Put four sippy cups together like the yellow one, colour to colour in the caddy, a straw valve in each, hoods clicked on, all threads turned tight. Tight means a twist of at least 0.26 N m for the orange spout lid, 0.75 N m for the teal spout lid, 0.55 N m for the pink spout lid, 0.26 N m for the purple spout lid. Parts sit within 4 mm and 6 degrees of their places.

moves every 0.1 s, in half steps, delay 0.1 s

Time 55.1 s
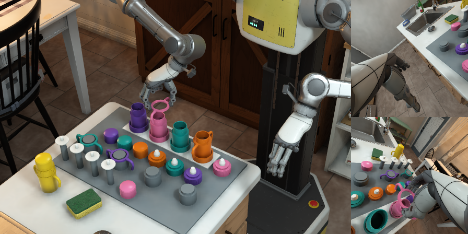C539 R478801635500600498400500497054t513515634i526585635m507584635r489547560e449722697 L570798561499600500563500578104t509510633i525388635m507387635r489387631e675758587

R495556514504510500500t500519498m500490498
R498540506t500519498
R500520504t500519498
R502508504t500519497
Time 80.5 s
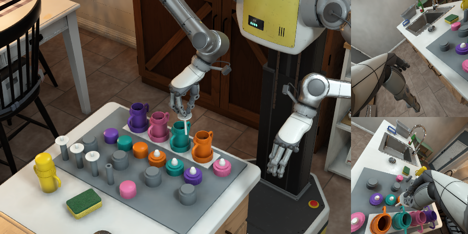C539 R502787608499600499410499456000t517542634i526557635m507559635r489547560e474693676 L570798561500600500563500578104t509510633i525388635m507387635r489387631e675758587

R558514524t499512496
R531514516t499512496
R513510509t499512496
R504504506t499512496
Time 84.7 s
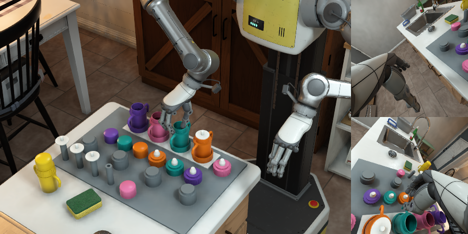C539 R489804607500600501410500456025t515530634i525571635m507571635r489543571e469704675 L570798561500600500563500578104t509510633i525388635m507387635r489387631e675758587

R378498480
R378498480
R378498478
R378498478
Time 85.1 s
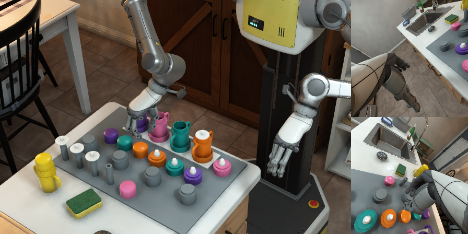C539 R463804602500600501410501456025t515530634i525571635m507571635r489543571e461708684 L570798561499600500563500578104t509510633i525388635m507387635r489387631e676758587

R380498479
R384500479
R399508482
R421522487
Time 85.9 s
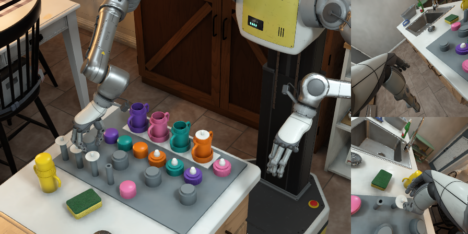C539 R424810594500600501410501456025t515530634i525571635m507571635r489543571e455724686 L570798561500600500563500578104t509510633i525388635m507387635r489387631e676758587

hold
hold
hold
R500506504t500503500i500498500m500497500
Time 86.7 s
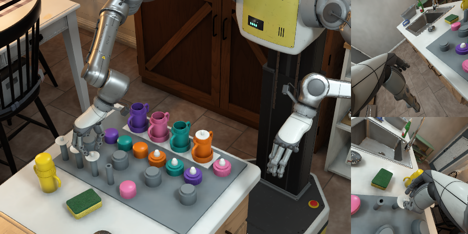C539 R424813594500600500410500456018t516534634i525568635m506568635r489543571e456726685 L570798561500600500563500578104t509510633i525388635m507387635r489387631e676758587

R500512502t500503500i500496500m500496500
Rt500503500i500496500m500496500
R500500504t501503500i500496500m500496500
Rt501503500i500496500m500496500
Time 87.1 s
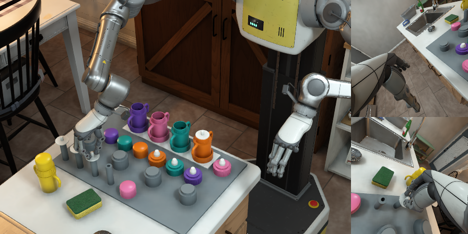C539 R424817594500600500410500456010t516538634i525563635m506563635r489543571e456728684 L570798561500600500563500578104t509510633i525388635m507387635r489387631e676758587

Rt501503500i500495500m500495500
Rt500499500i500495500m500495500
Rt500501500i500499500m500499500
R500490504t501507498i500499499m500499498r500500499
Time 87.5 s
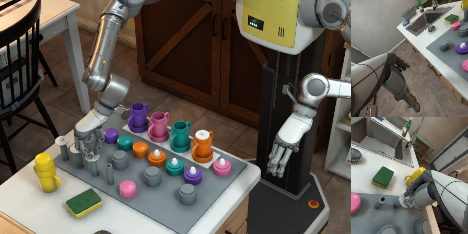C539 R424817594500600500410500456004t517538635i526559636m507559636r489543571e456728684 L570798561500600500563500578104t509510633i525388635m507387635r489387631e676758587

R502478504t502514496i499497498m500497497r500500497
R502450504t502516495i499494498m500494497
R500424504t501513496i498494498m500493497r500500497
R500408504t501512496i498493498m499492497r500500497e502452508
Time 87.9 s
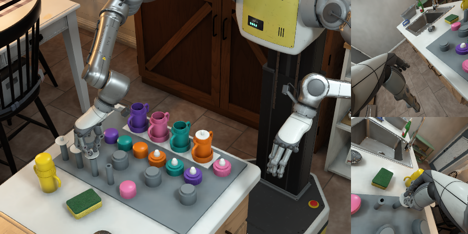C539 R424812594500600500410500456002t517542634i526559635m507559635r489543569e455725685 L570798561500600500563500578104t509510633i525388635m507387635r489387631e676758587

R504408504t501512496i498493497r500500497
R515420509t501512495r500500497
R533436518t501512495r500501497
R566460534t501513496r500501497
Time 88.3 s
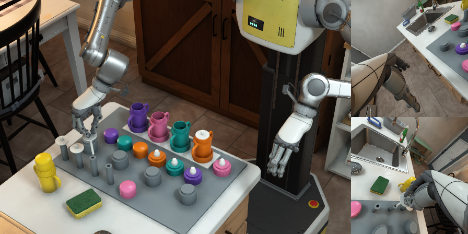C539 R425793594500600500410500456001t517541634i525558635m506558635r489543565e455713689 L570798561500600500563500578104t509510633i525388635m507387635r489387631e676758587

R595478546t501513496m500494497r500501497
R612490553t501513496
R620496557t501513496r500501498
R620500557t501513496
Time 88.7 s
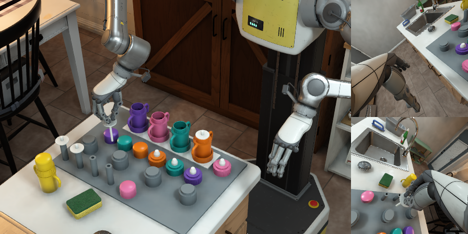C539 R443787602499600499410499456001t517541634i525558635m506558635r489544562e456702694 L570798561500600500563500578104t509510633i525388635m507387635r489387631e676758587

R618502557t501513496r500502499e520466493
R618500555t500513496
R618500555t500513496
R614500553t500513496
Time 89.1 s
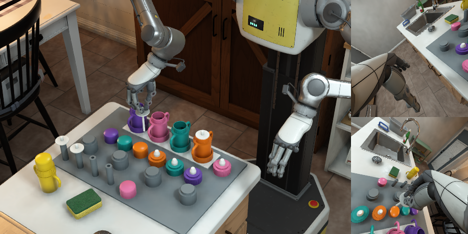C539 R469787614499600499410499456001t517541634i525558635m506558635r489546560e459693694 L570798561500600500563500578104t509510633i525388635m507387635r489387631e676758587

R603502550t500513495i499494498
R581508539t500513495
R558514528t500513495
R531516518t500512495
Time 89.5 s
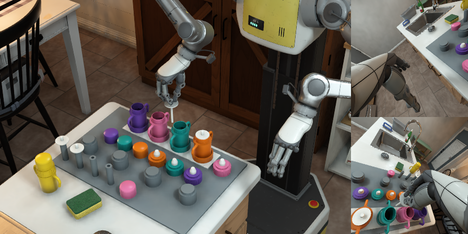C539 R490788623499600499410499456000t517542634i526558635m506559635r489547560e465690689 L570798561500600500563500578104t509510633i525388635m507387635r489387631e675758587

R513514509t500512496
R504508506t500512496
Rt500512496
Rt500512496
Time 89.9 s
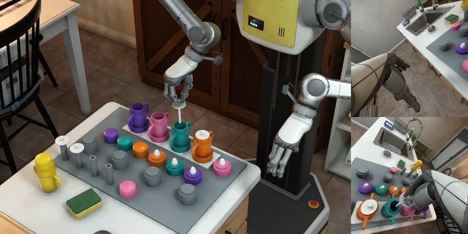C539 R495791625500600500410500456000t517542634i526558635m506558635r489547560e466691686 L570798561500600500563500578104t509510633i525388635m507387635r489387631e675758587

Rt500512496
Rt500512496
R500502502t500512496
R498506502t500512496
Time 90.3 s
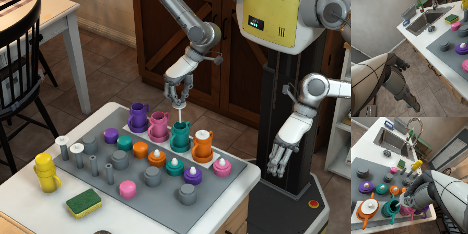C539 R495791625500600500410500456000t517542634i526558635m506558635r489547560e466691686 L570798561500600500563500578104t509510633i525388635m507387635r489387631e675758587

R498510502t500512496
R500518502t500512496e503510488
R500538504t500512496e503522480
R500554504t499512496e498536476
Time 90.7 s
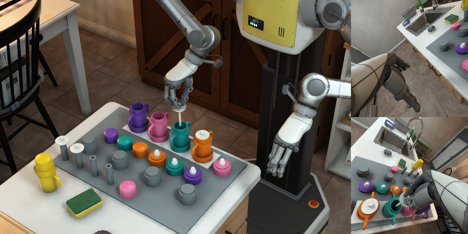C539 R495794625500600500410500456000t517542634i526558635m506558635r489547560e467692685 L570798561500600500563500578104t509510633i525388635m507387635r489387631e675758587

R500564504t499512496e498546472
R500562502t499512496e498548474
R500554504t499512496e501540478
R500540504t499512496
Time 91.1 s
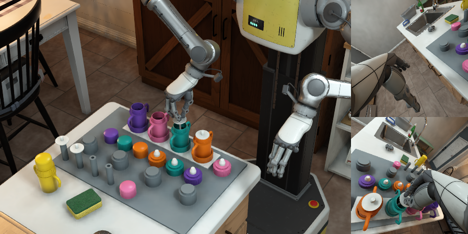C539 R495806625500600500410500456000t517542634i526558635m506558635r489547560e467701679 L570798561500600500563500578104t509510633i525388635m507387635r489387631e675758587

R500522504t499512496
R500510504t499512496
Rt499512496
Rt499512496
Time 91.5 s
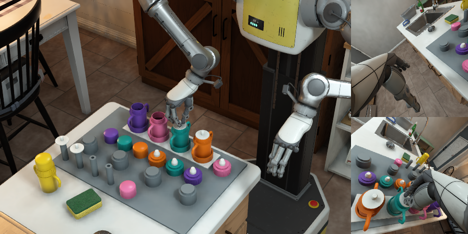C539 R495813625500600500410500456000t517541634i526558635m506558635r489547560e467705677 L570798561500600500563500578104t509510633i525388635m507387635r489387631e675758587

Rt499512496
Rt499512496
Rt499509497i499496499m500495498
Rt500503499i500499499m500498499
R500496504t500499500i500501500m500501500
hold
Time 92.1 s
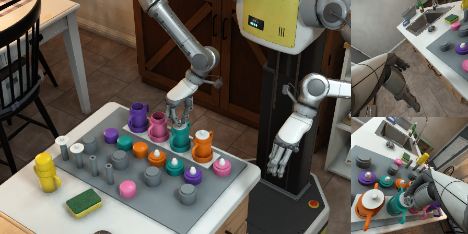C539 R495812625500600500410500456002t517541634i526558635m506559635r489547560e467705677 L570798561500600500563500578104t509510633i525388635m507387635r489387631e675758587

Rt500499500i500501500m500501500
Ri500501500m500501500
Rt500497500i500503500m500503500
Rt499494500i500509500m500508500r500499503
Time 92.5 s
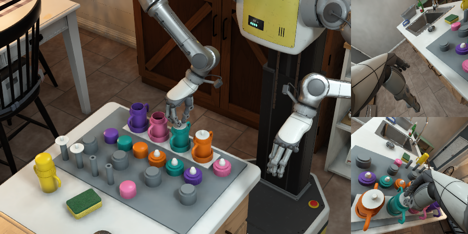C539 R495812625500600500410500456005t517539634i526560635m506560636r489547560e467705677 L570798561500600500563500578104t509510633i525388635m507387635r489387631e675758587

R500496502t499491500i500512500m500511500r500499506
R500486502t499494500i500508500m500508500r500499506
R498474502m500503500r500499506
R492468502r500498505
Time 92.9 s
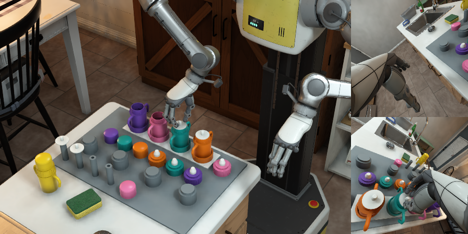C539 R495811625500600500410500456023t515531634i526571635m506571636r489545566e467704677 L570798561500600500563500578104t509510633i525388635m507387635r489387631e675758587

R478470499
R447482489r500499502
R417494481r500500501
R392498477
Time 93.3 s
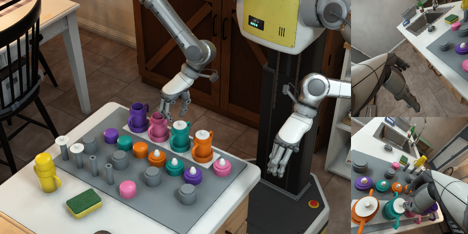C539 R491806624500600500410500456024t515531634i526571635m506571635r489543570e464701682 L570798561499600500563500578104t509510633i525388635m507387635r489387631e675758587

R382498473
R380500473
R380498473e474520530
R380498473e477524523
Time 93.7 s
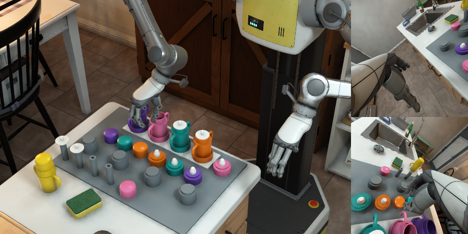C539 R465806617500600501410501456024t515531634i526571635m506571635r489544571e457703692 L570798561500600500563500578104t509510633i525388635m507387635r489387631e675758587

R380498473e481528517
R380498473e483536511
R380498471e486542503
R384500473e490546497
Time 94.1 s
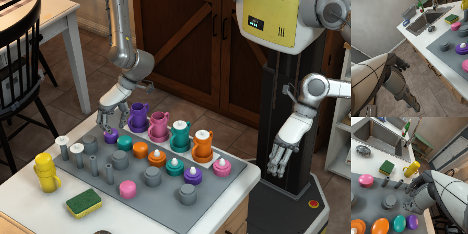C539 R439806611500600501410501456024t515531634i526571635m506571635r489544571e452709696 L570798561500600500563500578104t509510633i525388635m507387635r489387631e676758587

R390502475e494550492
R413508479
R435518486
R461522492
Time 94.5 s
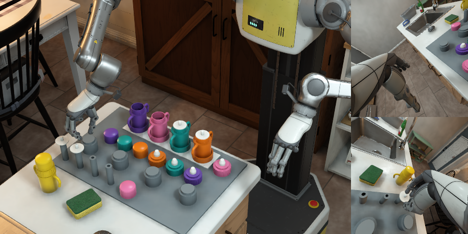C539 R418806606501600501410501456024t515531634i526571635m506571635r489544571e450718695 L570798561500600500563500578104t509510633i525388635m507387635r489387631e676757587

R484520495
R496512500
hold
hold
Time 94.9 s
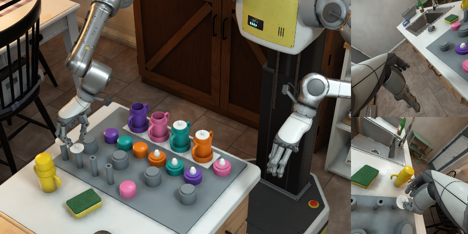C539 R410811604500600500410500456024t515531634i526571635m506571635r489544571e450724694 L570798561500600500563500578104t509510633i525388635m507387635r489387631e676757587

hold
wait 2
R502498502
hold
R502496502
